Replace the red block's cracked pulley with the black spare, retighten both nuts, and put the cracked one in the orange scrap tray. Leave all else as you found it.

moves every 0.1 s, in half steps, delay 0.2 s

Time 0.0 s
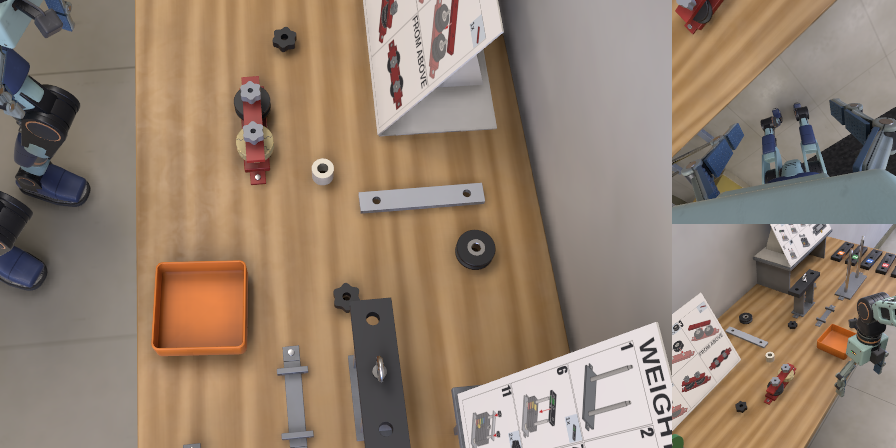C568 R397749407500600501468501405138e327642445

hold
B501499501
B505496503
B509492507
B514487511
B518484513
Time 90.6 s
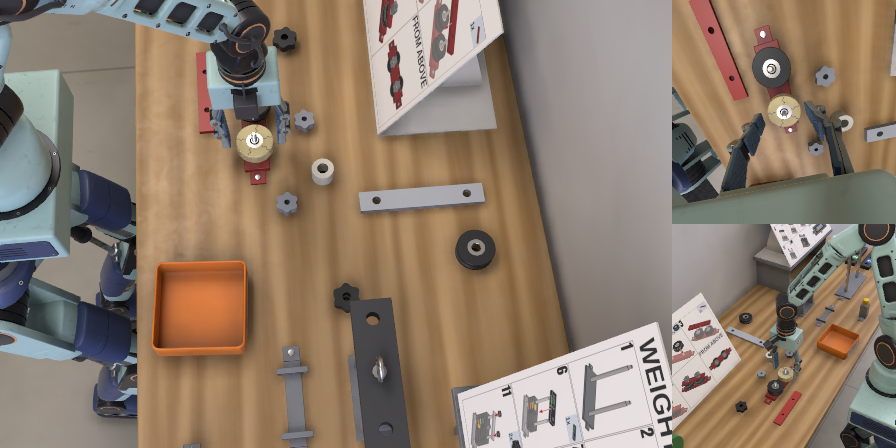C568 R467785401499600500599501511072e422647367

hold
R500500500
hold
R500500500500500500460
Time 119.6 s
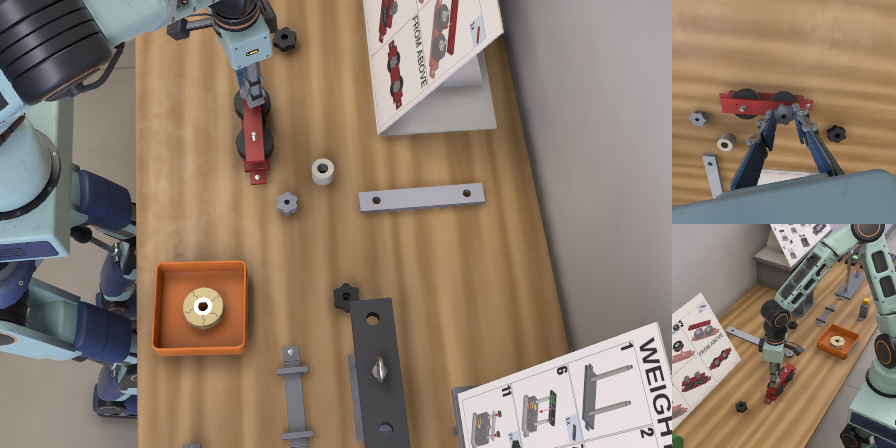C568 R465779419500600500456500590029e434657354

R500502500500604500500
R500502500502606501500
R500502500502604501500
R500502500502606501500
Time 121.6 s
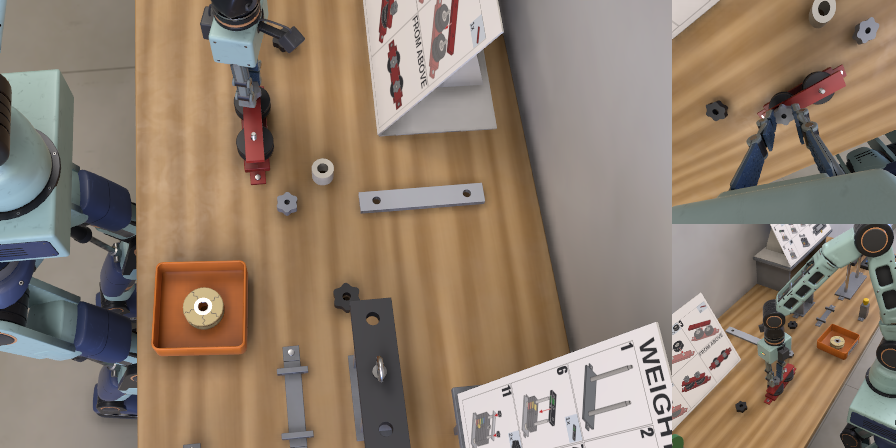C568 R465778419500600500475500403029e416645382

R497502501503604499500
R497502501501604498500
R496502500501604498500
R496502500501598498500
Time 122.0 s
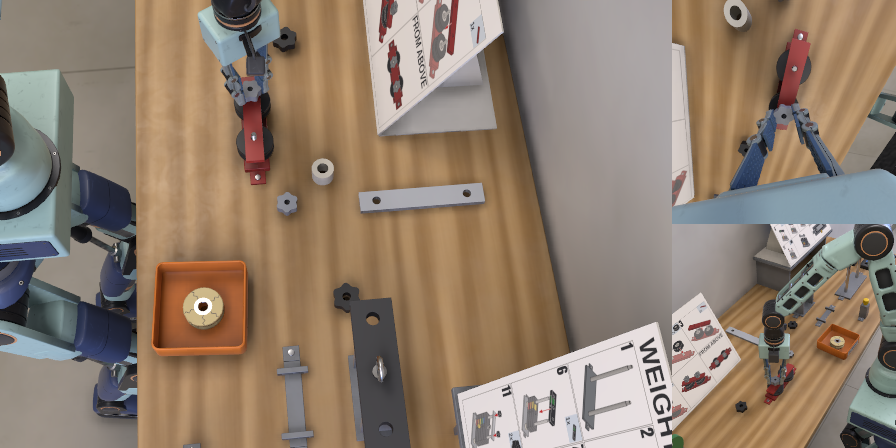C568 R465779419500600500412500452029e415645386

R496502500501562498500
hold
hold
hold
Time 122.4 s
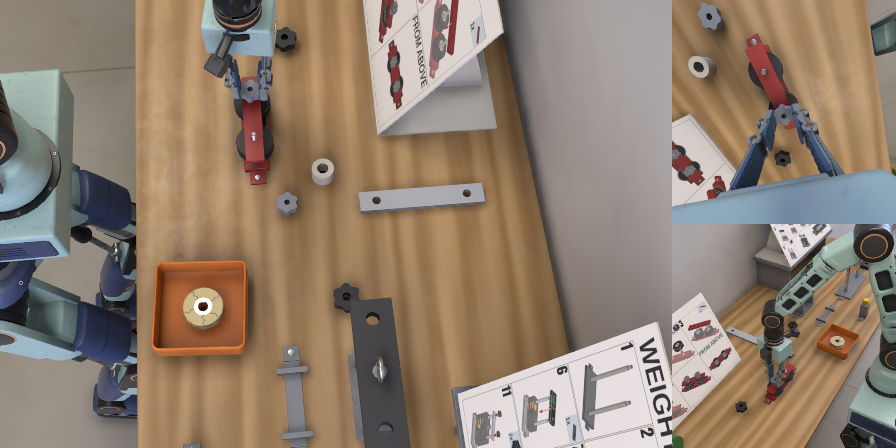C568 R465779419500600500400500507029e413645388

R500500500500500500500
hold
hold
hold
R497500501500496500514
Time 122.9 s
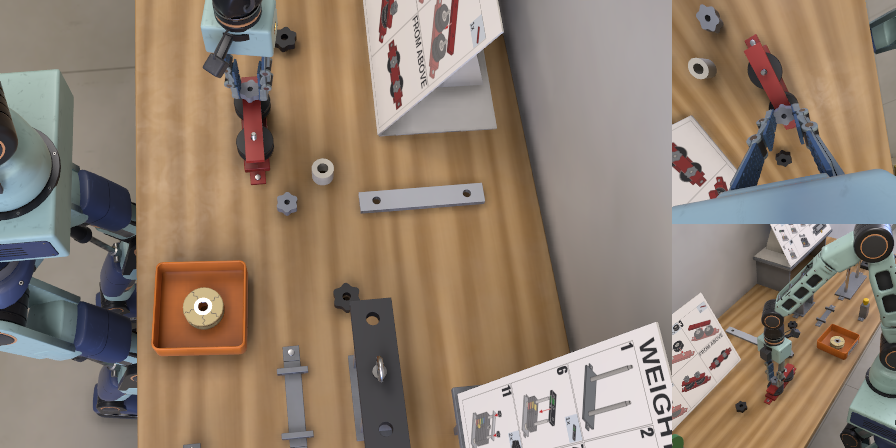C568 R465779419500600500400500508029e413645388

R496502500500490500500
R496502500500474500500
R500500500500454500500
R502500501500428500500
R502500501500408500500
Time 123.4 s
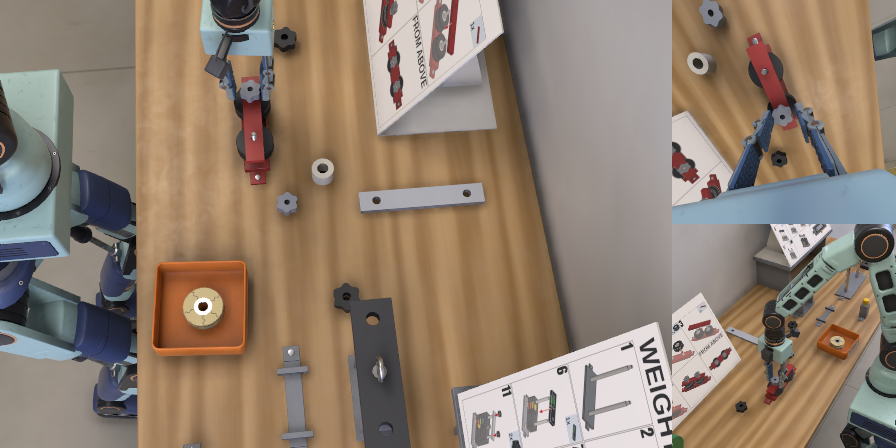C568 R465779419500600500400500498043e413645388

R500500500500400500500
R500500500500400500500
R500500500500398500500
R500500500500400500500
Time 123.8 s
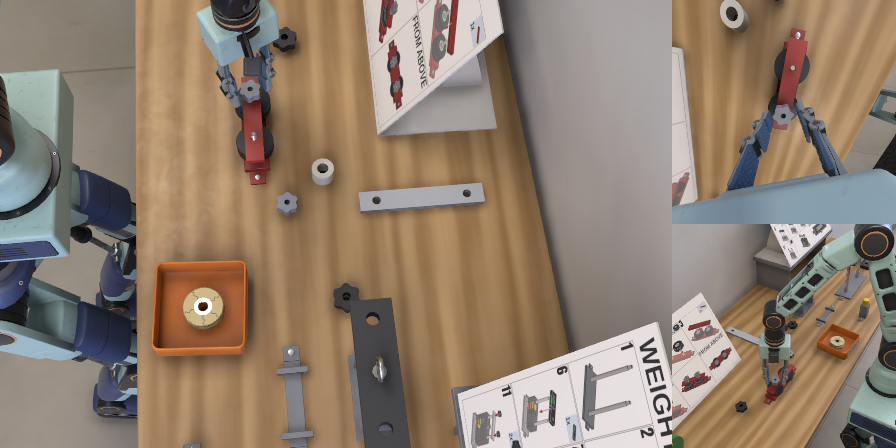C568 R465779419500600500421500439043e414645386

R501500498500398500500
R502500501500400500500
R502500501497398501500
R502500501498398499500
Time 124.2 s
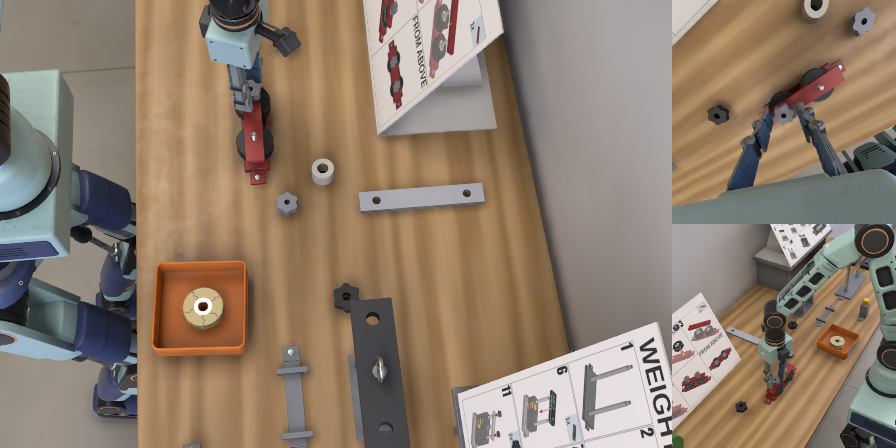C568 R465779419500600500486500401043e416645383

R500500500500402500500e511504479
R499500497499400502500
R503500499500400500500
R502500501500400500500
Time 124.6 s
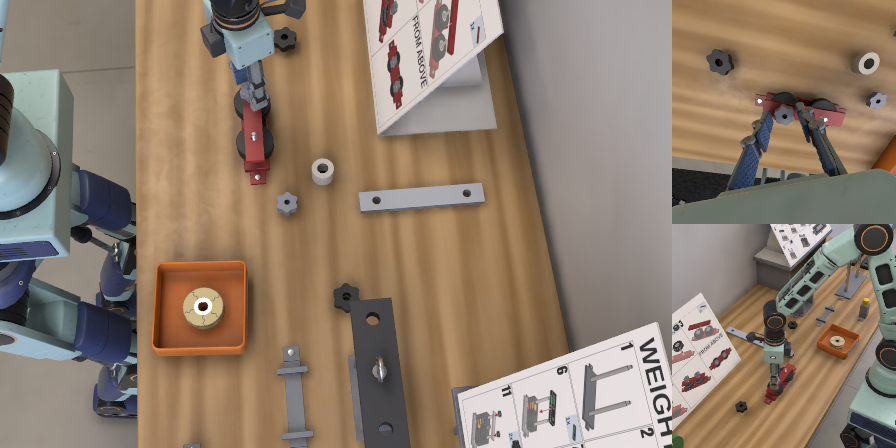C568 R465779419500600500559500420043e418646380

R500500500498400499500
R500500500500400500500
R500500500499400502500
R502500501498400499500
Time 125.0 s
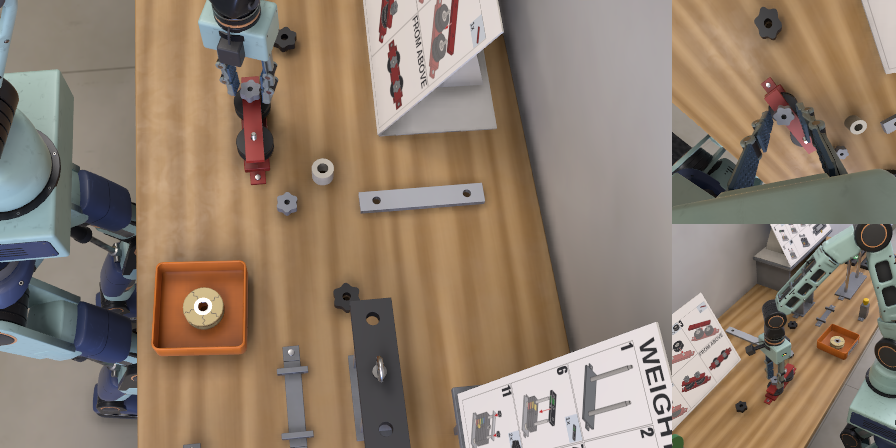C568 R465779419500600500599500484043e420647376

R500500500498402499500e518510471
R498500499500400500500
R503500499500398500500
R502500501500402500500
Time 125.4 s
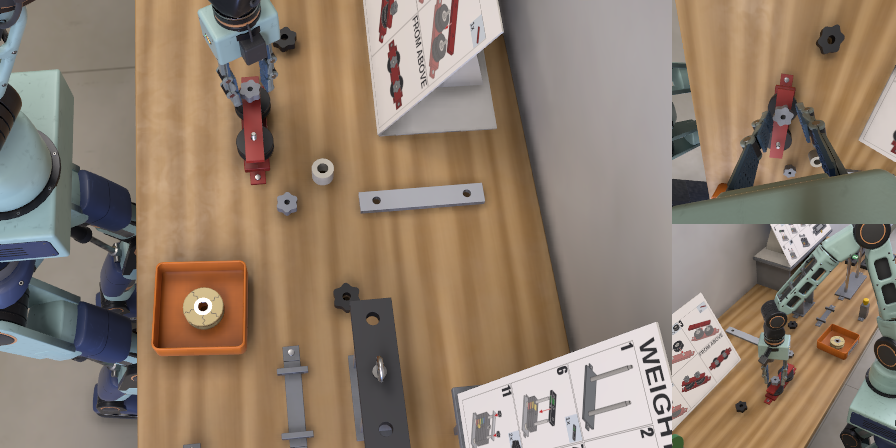C568 R465779419500600500582500557043e424648370

R500500500497402501500
R501500498498400499500
R502500501500400500500
R500500500500406500500
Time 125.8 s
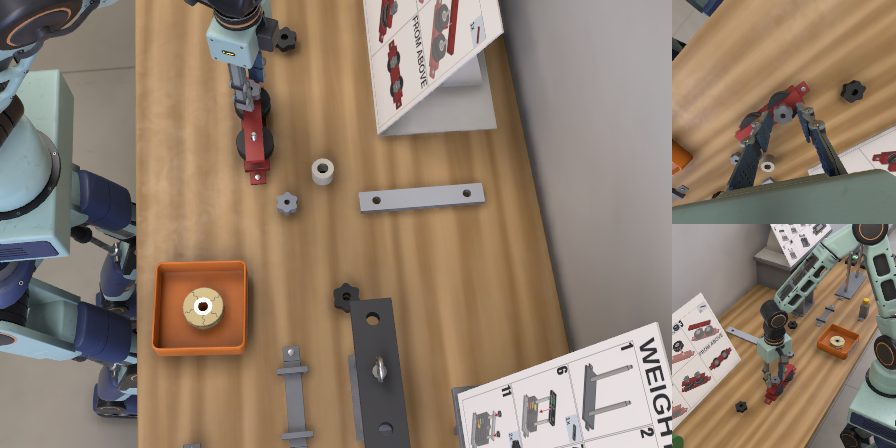C568 R465779419500600500518500598043e429652363

R501500498500444500500
hold
hold
hold
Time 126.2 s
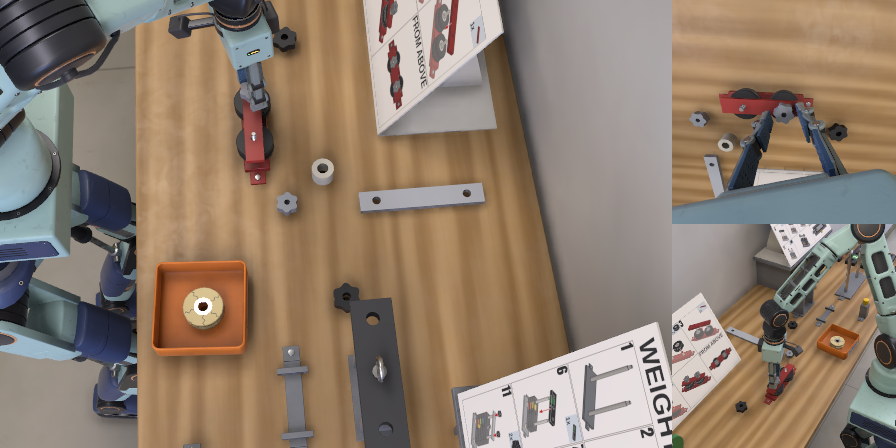C568 R465779419500600500456500590043e433656356

R500502500500500500479
hold
R499500502
hold
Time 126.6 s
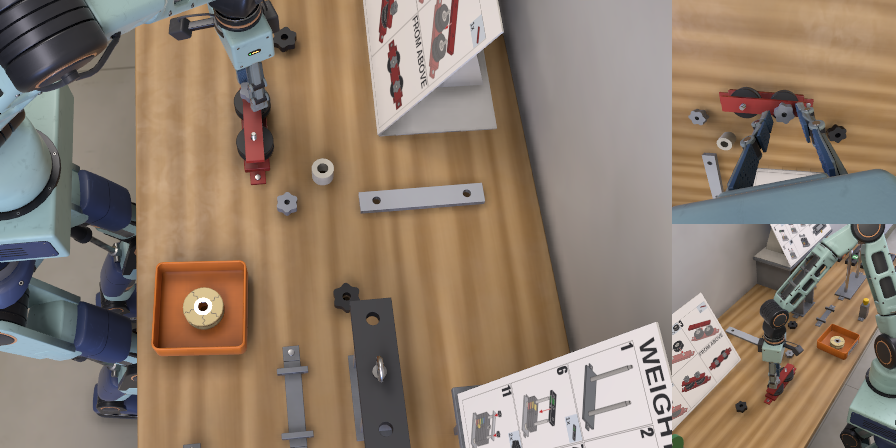C568 R465779419500600500456500590042e433656356

hold
hold
R500500500500524500500
R500500500500568500490
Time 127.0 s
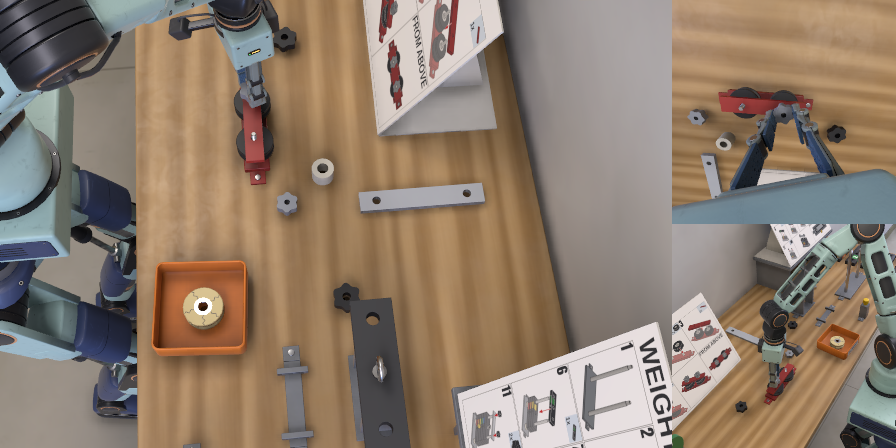C568 R465779419500600500456500590029e433656356

R500500500500596500500
R500500500500604500500
R499500502502604501500
R499500502502604501500
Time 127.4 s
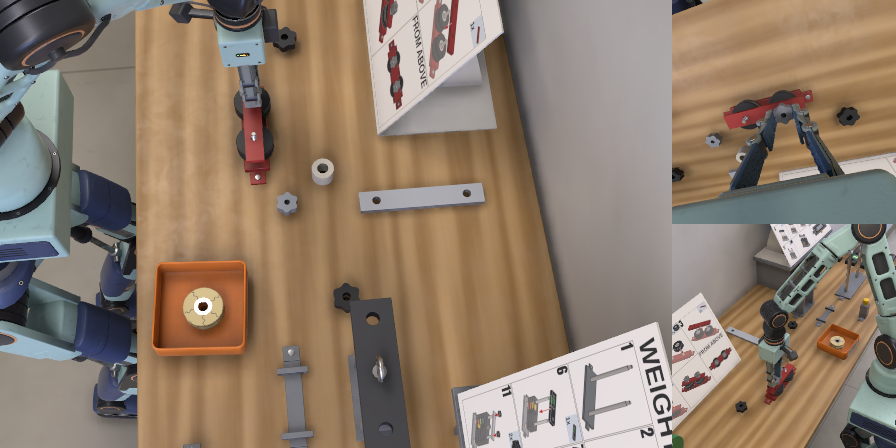C568 R465779419500600500499500600029e430653361

R498500503502602501500
R498500503503604499500
R500500504503606499500
R500500504503606499500
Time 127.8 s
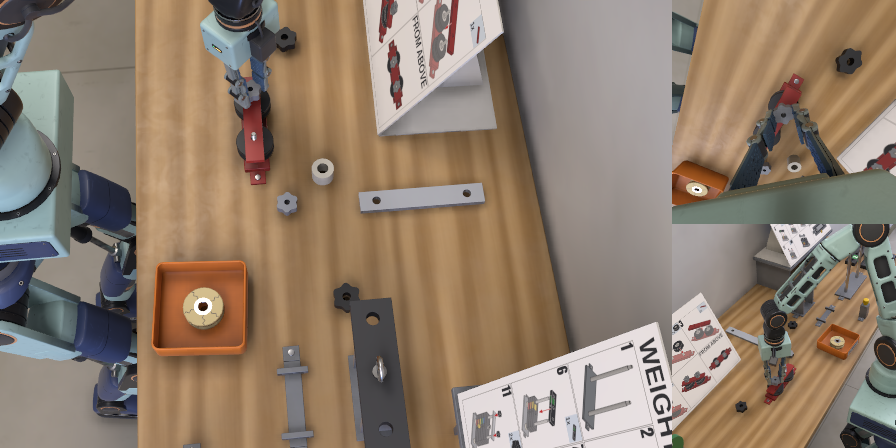C568 R465779419500600499571501571029e425649369

R501500506501604498500
R501500506501604498500
R501500506502606497500
R503500507502604497500
